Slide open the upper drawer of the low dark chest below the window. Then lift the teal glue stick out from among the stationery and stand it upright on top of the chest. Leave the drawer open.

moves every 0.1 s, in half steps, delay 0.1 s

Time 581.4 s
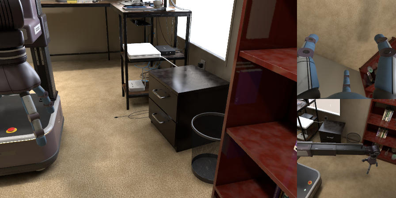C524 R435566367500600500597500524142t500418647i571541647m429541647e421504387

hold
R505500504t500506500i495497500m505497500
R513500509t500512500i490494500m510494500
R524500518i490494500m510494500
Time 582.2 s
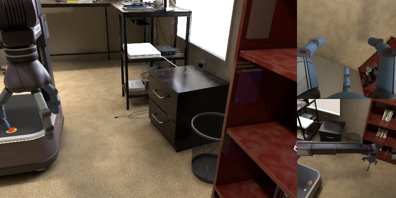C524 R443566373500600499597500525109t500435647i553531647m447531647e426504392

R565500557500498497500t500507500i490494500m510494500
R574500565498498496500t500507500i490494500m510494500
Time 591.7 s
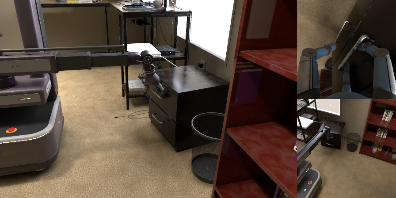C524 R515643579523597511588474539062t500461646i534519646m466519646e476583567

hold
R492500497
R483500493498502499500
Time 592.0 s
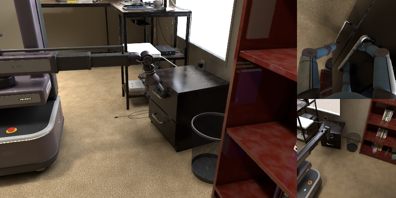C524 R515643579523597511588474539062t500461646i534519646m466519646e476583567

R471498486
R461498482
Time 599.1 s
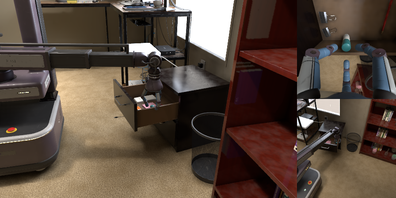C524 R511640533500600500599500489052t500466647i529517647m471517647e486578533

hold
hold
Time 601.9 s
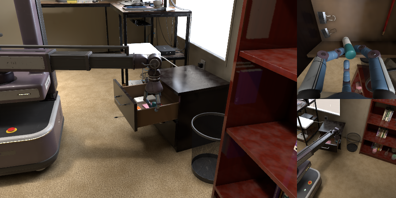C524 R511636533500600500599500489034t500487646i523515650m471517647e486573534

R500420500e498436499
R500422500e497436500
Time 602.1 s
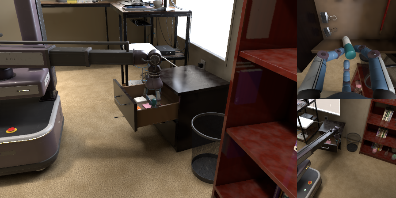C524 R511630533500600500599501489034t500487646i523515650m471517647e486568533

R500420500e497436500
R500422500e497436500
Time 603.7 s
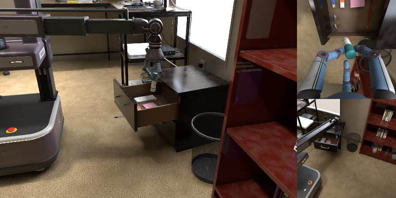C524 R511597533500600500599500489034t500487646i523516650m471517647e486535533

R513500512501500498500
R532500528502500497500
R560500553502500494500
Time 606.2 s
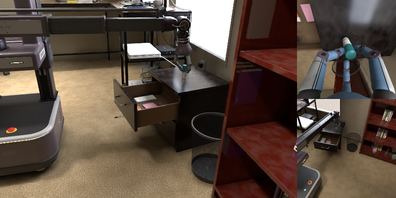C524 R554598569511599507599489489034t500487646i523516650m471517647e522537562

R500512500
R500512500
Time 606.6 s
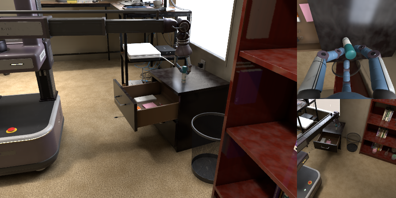C524 R554600569511599507599489489034t500487646i523516650m471517647e522539562

R500510500
hold
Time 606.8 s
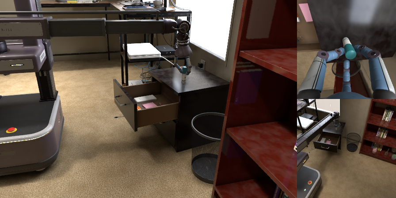C524 R554601569511599507599489489034t500487646i523516649m471517647e522539562

R498506499
R500498500
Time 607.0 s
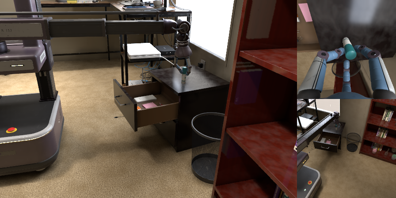C524 R554601569511599507599489489033t500488646i523516649m471517647e522540562

hold
hold
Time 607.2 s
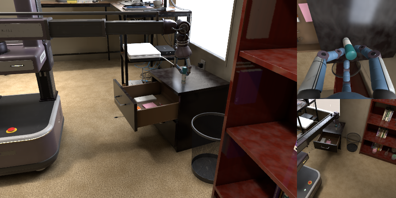C524 R554601569511599507599489489033t500488646i523516649m471517647e522540562

hold
hold
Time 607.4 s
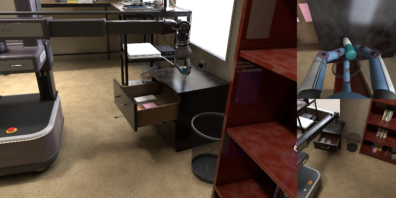C524 R554601569511599507599489489034t500488646i523516650m471517647e522539562

R500500500t500496499i505503500m494503500
Ri507504502m493504501
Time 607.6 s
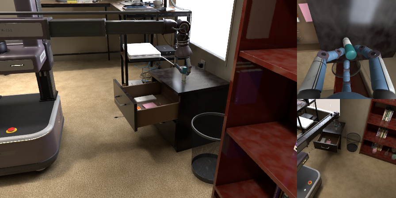C524 R554601569511599507599490489035t500487646i523516650m470517647e522539562

Ri507504502
Rt500496499i507504501m493504500
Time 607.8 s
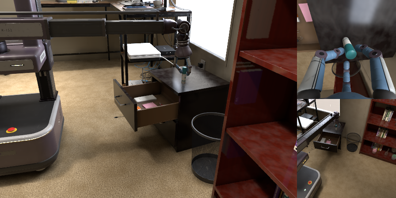C524 R554600569511599507599490489045t500484645i528519651m465520647e522539562

Rt500493501i503501499m494503500
Rt500492502i504500499m495503500
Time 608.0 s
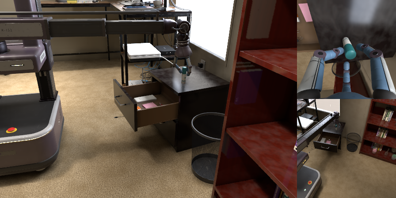C524 R554600569511599507599489489051t500481645i531521651m462522647e522539562

Rt500490503i504500499m495503500
Rt500491502i504500499m495503500
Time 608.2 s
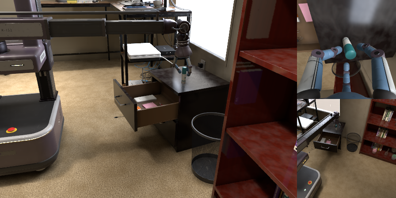C524 R554600569511599507599489489059t500474647i534520650m459524647e522539562

Rt500492501i503501499m495503499
Rt500493500i503501498
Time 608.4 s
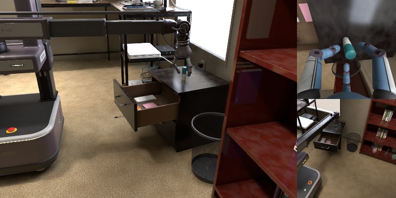C524 R554600569511599507599489489066t500469648i535521649m456526647e522539562

Rt500493500
Rt500492500i503501499
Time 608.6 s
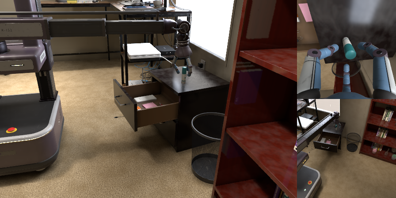C524 R554600569511599507599489489069t500466647i536521648m455526647e522539562

Rt500492500i504502499
Rt500492500i504502499
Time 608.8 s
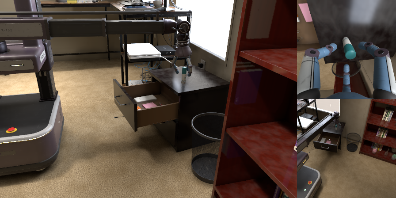C524 R554600569511599507599489489074t500461647i538522648m454526647e522539562

Rt500492500i504502499
R500492500t500492500i504503499e500494500
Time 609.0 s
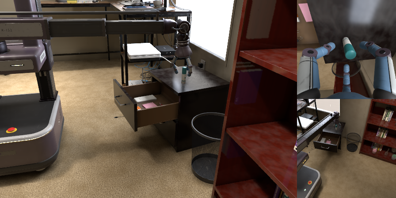C524 R554600569511599507599489489079t500457647i540523647m454526647e522539562

R500480500t500492499i505503499e500480500
R500460500t500493499e500464500
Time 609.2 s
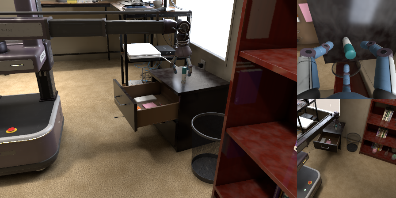C524 R554600569511599507599490489084t500452647i543525647m454526647e522539562

R500442500e498448499
R500426500t500498500e497440498
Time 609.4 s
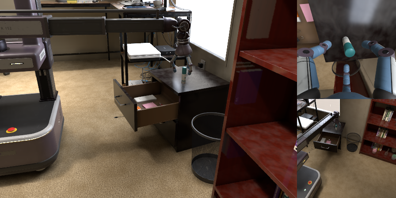C524 R554595569511599507599489489089t500448647i545526647m454526647e522535562

R500422500e497436498
R500422500e497436498
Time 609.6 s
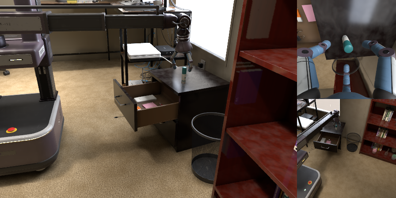C524 R554590569512599507599489489089t500447647i545526647m454526647e522530562

R500422500e498436499
R500422500e498436499
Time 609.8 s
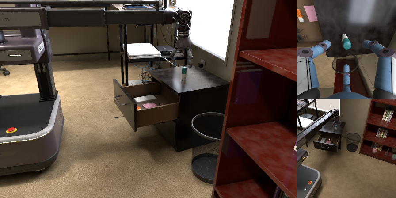C524 R554586569512599507599489489089t500447647i545526647m454526647e522525562

R500422500e498436499
R500424500e498436499
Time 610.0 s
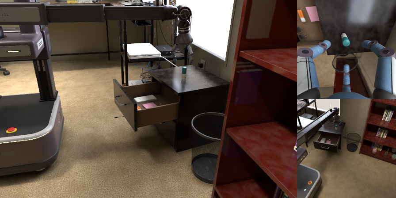C524 R554581569512599508599489489089t500447647i545526647m454526647e522520562

R500428500e500436500
R498438499e503438502
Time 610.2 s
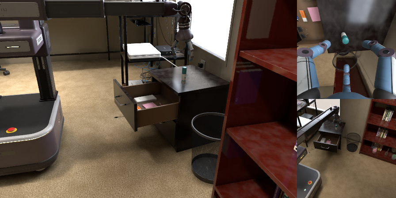C524 R554576569512599507599489489089t500447647i545526647m454526647e522515562

R498454499e502454501
hold
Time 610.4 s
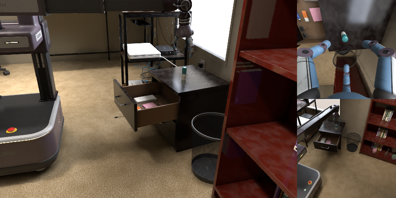C524 R554572569511599507599489489089t500447647i545526647m454526647e522511562

R500490500
hold
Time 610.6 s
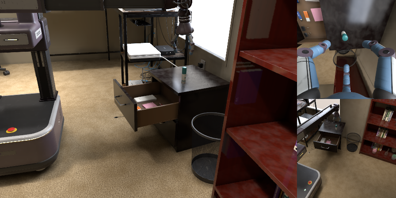C524 R554571569511599507599490489089t500447647i545526647m454526647e522510562

hold
hold
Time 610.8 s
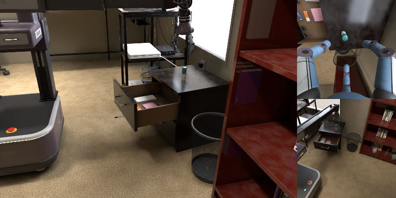C524 R554571569511599507599490489089t500447647i545526647m454526647e522510562

R500500500
hold
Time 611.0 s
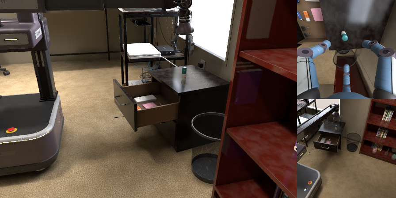C524 R554571569511599507599490489089t500447647i545526647m454526647e522510562

hold
hold
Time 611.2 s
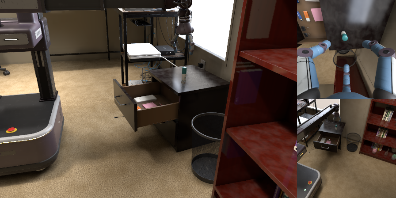C524 R554571569511599507599490489089t500447647i545526647m454526647e522510562

hold
hold
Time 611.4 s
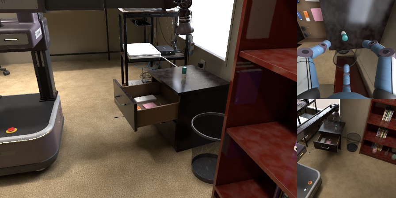C524 R554571569511599507599490489089t500447647i545526647m454526647e522510562

done
